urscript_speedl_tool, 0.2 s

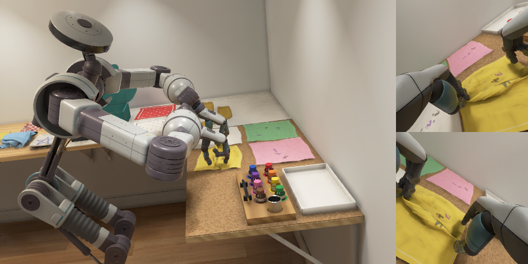R -6 720 1582, 0 100 1, 100 0 -4, 30, tips 22 23 153, 22 92 155, 8 54 93. L 6 711 1780, 0 100 0, -100 0 4, 0, tips 20 -51 152, 35 -61 154, 6 -67 152. Base. Camera 759, -4 34 94, 99 13 0

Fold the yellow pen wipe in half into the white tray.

speedl(in_tool([0.006, -0.008, 0.012, 0.00, 0.00, 0.04]), a=5) # right
rq_move(195) # right
set_thumb([0.000, -0.029, 0.000]) # right
set_index([0.000, 0.003, 0.000]) # right
set_middle([0.000, -0.001, -0.005]) # right
speedl(in_tool([0.000, 0.000, 0.000, 0.00, 0.00, 0.00]), a=5) # left
rq_move(255) # left
set_thumb([0.000, 0.000, 0.000]) # left
set_index([0.000, 0.000, 0.000]) # left
set_middle([0.000, 0.000, 0.000]) # left
set_base([0.000, 0.000, 0.00])
